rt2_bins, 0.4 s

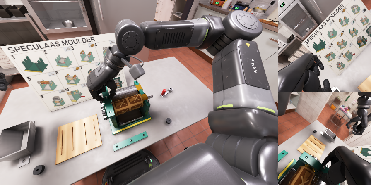R 364 -14 962, -1 -1 -100, 0 100 -1, 9, tips 16 30 124, 16 63 126, 7 45 63, -10 43 56, -22 42 50. L 439 264 1013, 0 0 -100, -98 19 0, 17, tips 17 -24 106, 17 -69 107, 6 -44 74, -10 -40 66, -21 -40 59. Base. Camera 141 -32 1265, 53 -29 -80, -40 -91 6

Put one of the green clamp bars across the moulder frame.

0 128 129 120 128 128 128 255 128 128 128 128 128 128 128 128 128 128 128 128 128 128 128 128 128 128 128 128 128 208 128 128 128 128 128 128 128 128 128 128 128 128 128 128 128 128 128 128
